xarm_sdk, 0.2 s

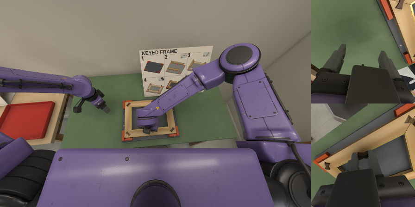R 264 32 76, 0 -1 -100, 25 97 -1, 25. L 386 305 107, 1 -1 -100, -64 -77 0, 80. Base. Head 0 64. Camera 112 1 708, 44 0 -90, 0 -100 0
right.set_servo_cartesian([263.8, 32.4, 75.7, -179.4, 0.0, 165.4])
right.set_gripper_position(224)
left.set_servo_cartesian([386.1, 305.2, 106.9, 179.9, -1.0, -39.9])
left.set_gripper_position(719)
base.move(0.0, 0.0, 0.0)
head.move(0.0, 64.1)

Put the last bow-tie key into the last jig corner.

right.set_servo_cartesian([252.8, 103.3, 73.4, -179.9, 0.0, 152.1])
right.set_gripper_position(0)
left.set_servo_cartesian([385.2, 315.1, 107.2, 180.3, 0.0, -39.9])
